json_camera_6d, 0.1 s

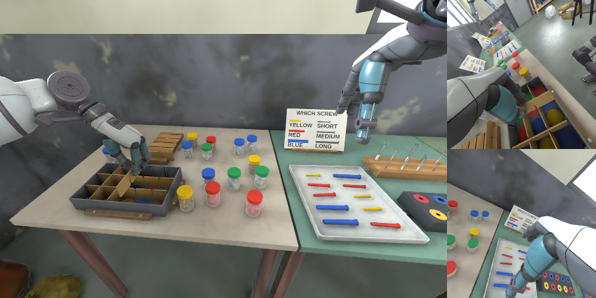R 269 -62 367, 0 84 55, 32 -52 79, 119, tips 21 -14 152, 30 130 154, 6 130 155. L -276 58 546, 0 84 54, -100 -5 8, 0, tips 22 -47 153, 34 -64 155, 9 -65 154. Camera 455, 0 -84 -55
{"right": {"position": [0.269, -0.062, 0.367], "rotation": [-0.947, -0.177, 0.269, 0.322, -0.520, 0.791], "gripper": 0.119, "thumb": [0.021, -0.014, 0.152], "index": [0.030, 0.130, 0.154], "middle": [0.006, 0.130, 0.155]}, "left": {"position": [-0.276, 0.058, 0.546], "rotation": [-0.094, 0.541, -0.836, -0.996, -0.054, 0.077], "gripper": 0.000, "thumb": [0.022, -0.047, 0.153], "index": [0.034, -0.064, 0.155], "middle": [0.009, -0.065, 0.154]}}

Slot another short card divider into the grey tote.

{"right": {"position": [0.269, -0.062, 0.367], "rotation": [-0.946, -0.178, 0.270, 0.323, -0.519, 0.791], "gripper": 0.119, "thumb": [0.021, -0.014, 0.152], "index": [0.030, 0.130, 0.154], "middle": [0.006, 0.130, 0.155]}, "left": {"position": [-0.274, 0.061, 0.549], "rotation": [-0.085, 0.556, -0.827, -0.996, -0.050, 0.068], "gripper": 0.000, "thumb": [0.024, -0.062, 0.148], "index": [0.032, -0.056, 0.152], "middle": [0.009, -0.059, 0.151]}}
